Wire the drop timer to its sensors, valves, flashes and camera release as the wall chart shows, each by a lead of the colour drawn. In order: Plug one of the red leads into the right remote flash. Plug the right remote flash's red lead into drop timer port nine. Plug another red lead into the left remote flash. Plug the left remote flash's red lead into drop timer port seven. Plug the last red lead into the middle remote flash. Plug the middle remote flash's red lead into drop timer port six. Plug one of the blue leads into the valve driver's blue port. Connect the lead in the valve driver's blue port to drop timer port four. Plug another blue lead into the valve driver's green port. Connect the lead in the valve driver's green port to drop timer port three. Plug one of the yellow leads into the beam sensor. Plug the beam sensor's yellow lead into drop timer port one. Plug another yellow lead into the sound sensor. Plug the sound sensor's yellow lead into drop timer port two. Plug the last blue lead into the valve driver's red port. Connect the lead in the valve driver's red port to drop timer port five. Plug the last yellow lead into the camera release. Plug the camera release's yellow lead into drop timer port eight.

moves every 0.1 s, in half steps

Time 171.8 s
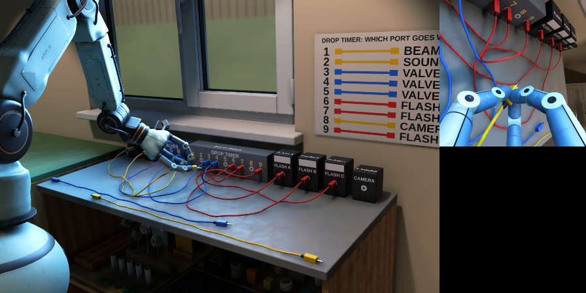C516 R473602555580560507538459417004t500489646i503502642m488510647e416486515

R484504565501460497500
R486506564502462496500
R488508562503462498500
R489510564502460499500
R492514565502460499500
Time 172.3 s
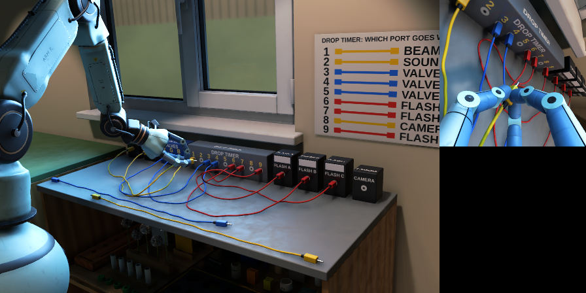C516 R470604574573558536564459435004t500489646i503502642m488510647e416488517

R496516564503460498500
R499520565503460498500
R502522563502460499500
R506526558502464499500
R511528555502468499500
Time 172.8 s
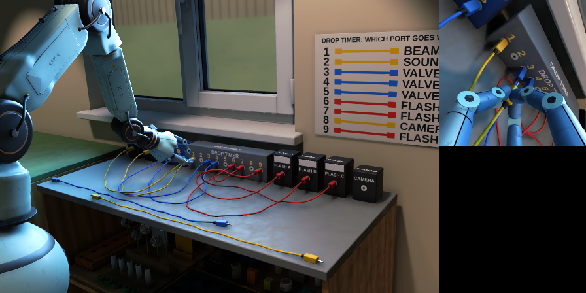C516 R469609592557556560582458461004t500489646i503502642m488510647e422495520

R514528548503476501500
R514524534503488501500
R513516520
R507508507500498500500
hold
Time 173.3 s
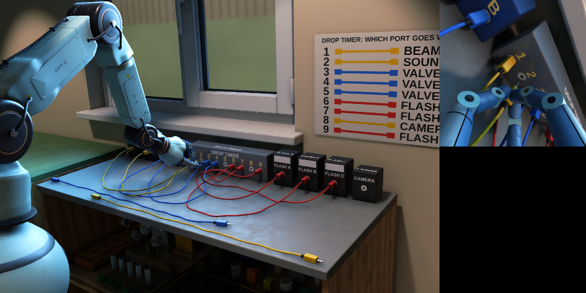C516 R472614600550555567586458470004t500489646i503502642m488510647e426502523

hold
hold
R499500503503502501500t500515491i489494492m520485486
R499500506504504500500t500517490i488493491m521485485
R500500507502504499500
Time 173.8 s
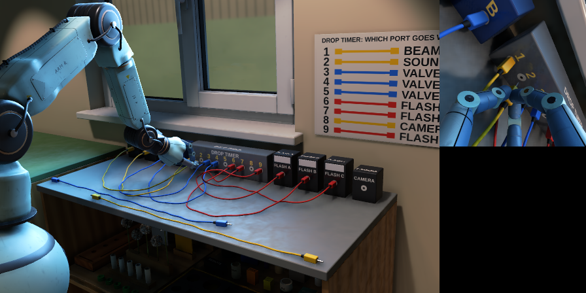C516 R472614601551554567585458468003t500490646i503502642m488510646e426502523

R500498504502504499500i488493491m522484485
R501498502
hold
hold
hold
hold
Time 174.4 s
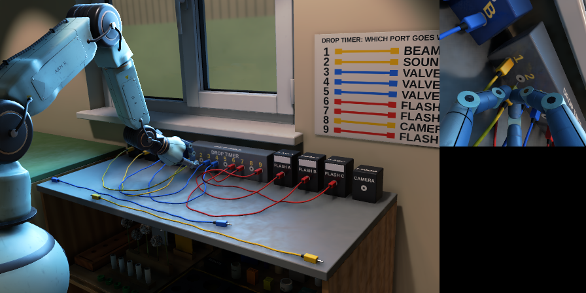C516 R472614601552553566585458467003t500490646i503502642m489510647e426503524

R501500502502502499500t500516491i489493492m521485485
R503502505504502495500
R503502508
R505500508
R506500510
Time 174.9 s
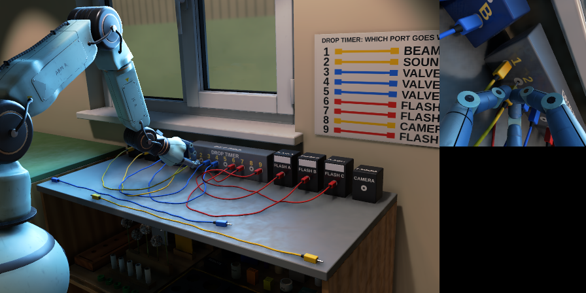C516 R473614603554551567583457465003t500490646i503502642m489510647e426504525

R509500511
R510500512
R511500514
R512502516
R512500516
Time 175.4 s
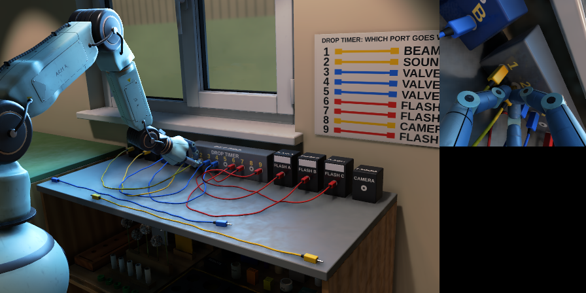C516 R475614605554551566583457465003t500490646i502501641m488509647e426506525

R514500517
R514502517
R510502512
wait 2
R506502506t500515492i491495494m520486487
R501502502t500505496i501500500m510492493
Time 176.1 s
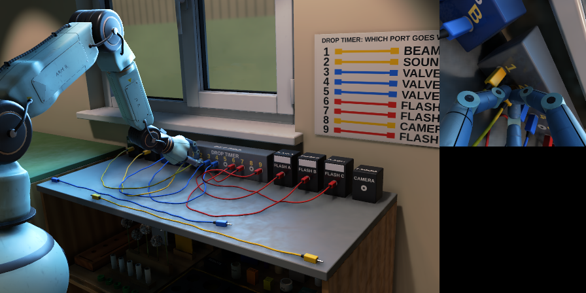C516 R475614606554551566583457465003t500490646i502501641m488509647e426506525

R500500500t500494499i512507504m498498498
R499498498t500490501i515509505m494501500
R492490491t500490501i514508505m493501500
R480480484t500491502m493502501
R464468478500492500500i503502501
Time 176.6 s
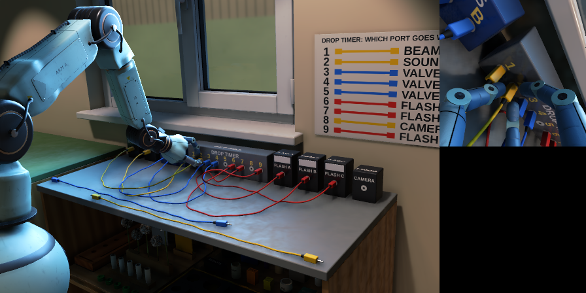C516 R474612604554551567583457465024t500480646i517510646m482510646e425503524

R452464474498482501500m499500500
R442466473497472502500t500501500m501500500
R434472476497466502500t500503500
R429476479497464502500
R427480483497464502500m501500500
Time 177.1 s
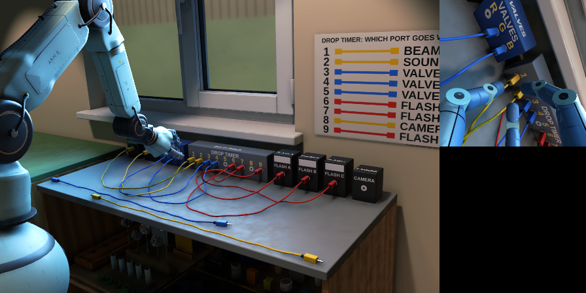C516 R457604598536553577590457488026t500479647i518510647m482511647e423491517

R424486485497462502500
R422490486497462502500
R423490488497462502500
R424494489497462502500
R420496490496460500500
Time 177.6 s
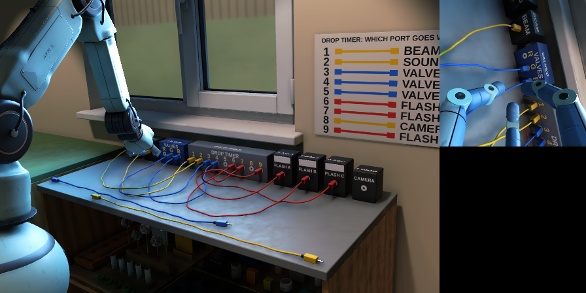C516 R436601595508556583589458520025t500480647i518510647m482510646e420485512

R419498493496460500500
R420500494496462500500
R421502496496462500500
R421502496496462500500
R420504497497460499500
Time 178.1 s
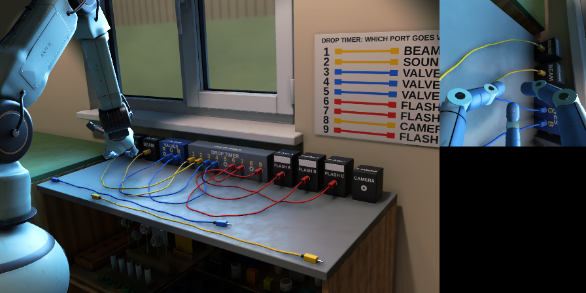C516 R413601593480559578576460550025t500480647i518510647m482510646e417483512

R422506498497462499500
R421510499497462499500
R422510500497462499500
R420512501497462499500
R421514503496462498500
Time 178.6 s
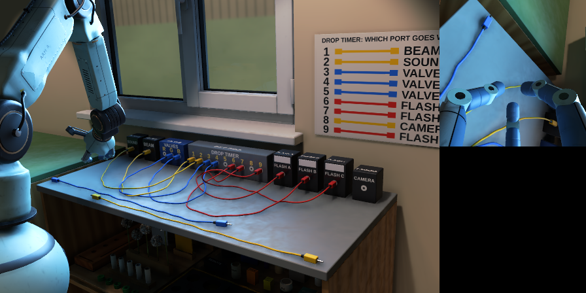C516 R391603593456561565554460574025t500480647i518510647m482510646e413486516

R421518503496462498500
R422522505497462499500
R424524508497464499500
R433526510499470498500
R440530510499474498500
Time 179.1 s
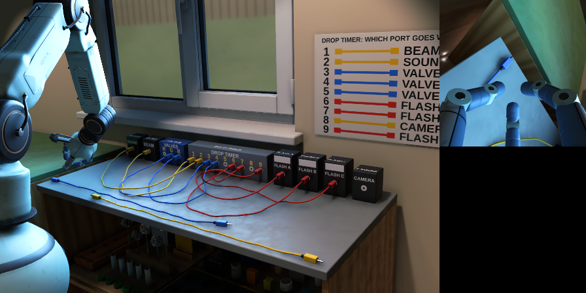C516 R370609595438564546526461589025t500480647i518510647m482510646e407493524

R459528510499486498500
R475522509500494500500
R489512505
hold
hold
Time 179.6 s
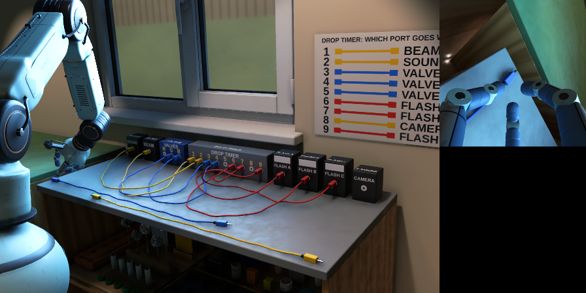C516 R364614596436564541519462590025t500480647i518510647m482510646e405498528

R492504505
R479510511
R469520518
R468526521
R474530515
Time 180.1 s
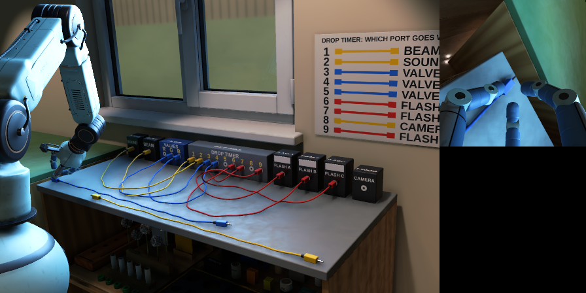C516 R358618600435564541519462590025t500480647i518510647m482510646e401502531

R483526511
R490522506
R495514503
R498508501
hold
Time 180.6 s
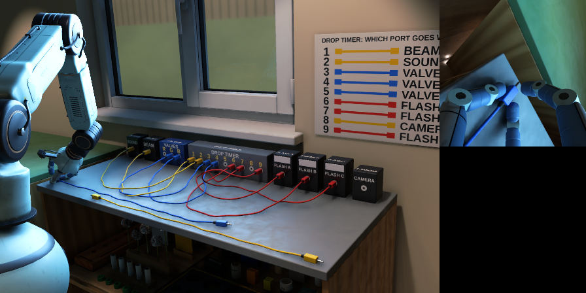C516 R356622601435564541520462590024t500482646i518510647m483511646e400507533

Rt500497500
Rt500504500i491495500m508494500
Rt500503501
Rt500503501i495497500m504497500
Rt500499500i499499499
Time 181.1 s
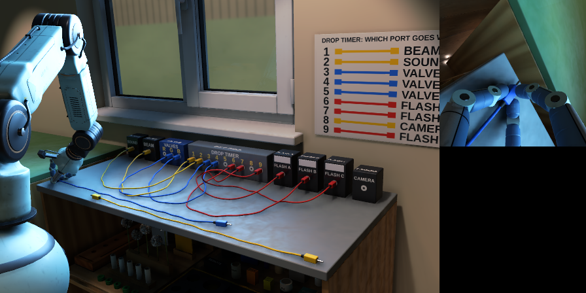C516 R356622601435564541520462590013t500485646i511506647m487508648e400507533

Rt500505497i492495495m510494494
Rt500512494i484490489m518489488
Rt500516491i480489485m522486484
Rt500513493i488493492m517487488
Rt500514493i488493492m518486487
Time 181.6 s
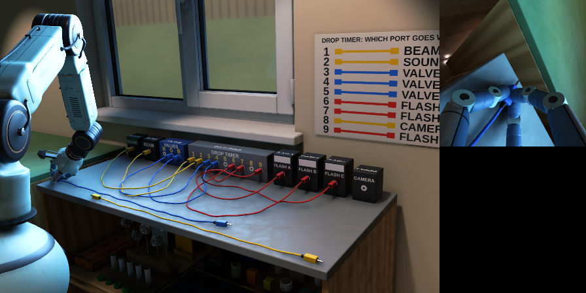C516 R356623602435564541520462590005t500487645i504503642m490508646e400507533

Rt500514492m519485485
Ri488493492
Rm519484485
hold
R502494499
R504478500
R513460499500506500500t500512494i492495495m516485488
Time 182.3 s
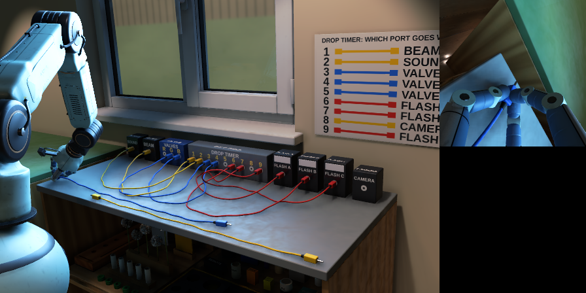C516 R356619602436564542520462590004t500487645i503502642m490508646e400505532

R526448500500516500500t500509495i496498498m512486490
R539446501501526502500
R547452503501532502500t500510495
R554462506501536502500i497499498
R559468510501538502500
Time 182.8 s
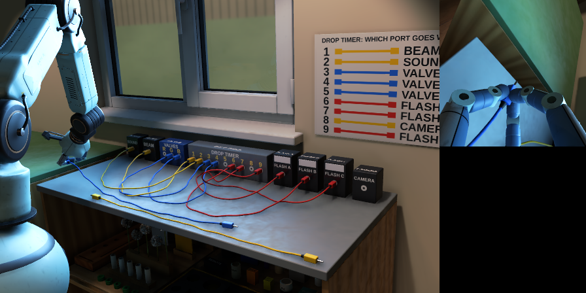C516 R369607603449563558544461581004t500486645i503502642m489507646e402493524

R561476510501538502500
R564480511503540501500i497499499m512485490
R564486511503538501500t500513493i495498497m514484488
R562490512503538501500t500515492i493496496m516483486
R564494514503538501500t500516491i492495494m518482484
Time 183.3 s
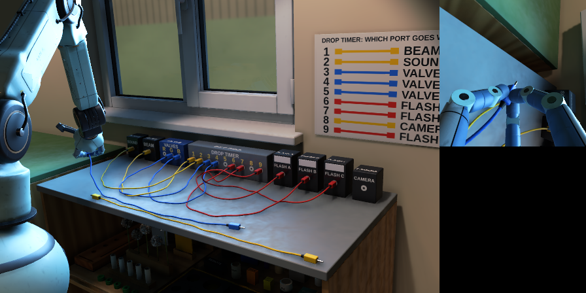C516 R386603606472561574570461559004t500486645i503501642m489506646e405488520

R565496516503540501500i492496495
R565498516503540501500
R563500517503540501500i493496496
R564504518504540500500
R562506519503538498500
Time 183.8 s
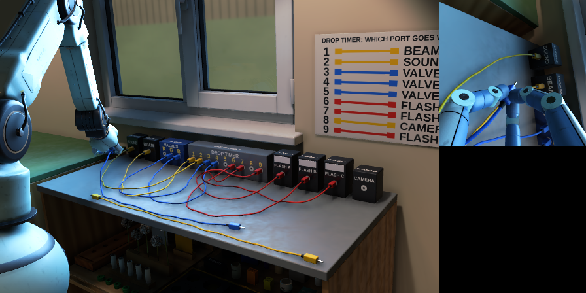C516 R405603610500559581587460529004t500486645i503501642m489506646e406488520

R561508520502538499500t499517490i494497496m518481484
R560510523502540499500
R561514525503540498500
R557516525503538498500
R557518530503540498500t499517491i495497497
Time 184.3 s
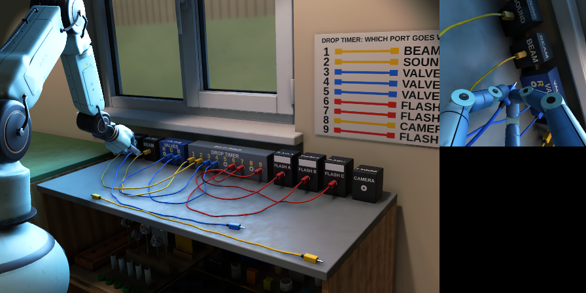C516 R423606616529557577591459496004t500486645i503501642m489506646e405494525

R556522531503540498500
R549524532503536498500
R545528533503532498500
R537526531502522499500t499517490i496498498m518480483
R527524528502512499500
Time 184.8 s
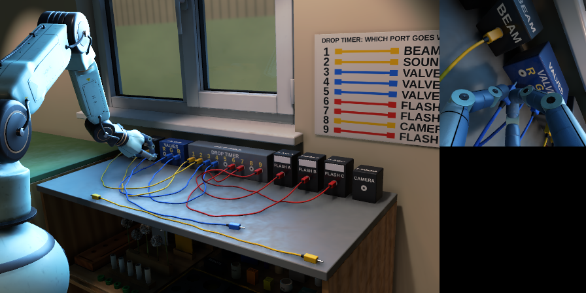C516 R436613624549555567586459471004t500486645i503501642m489506646e404506532

R515514519
R505506508t499512493i503502502m513485489
Rt499512494m512485490
Rt499513493i503501502m513484489
Rt499514493
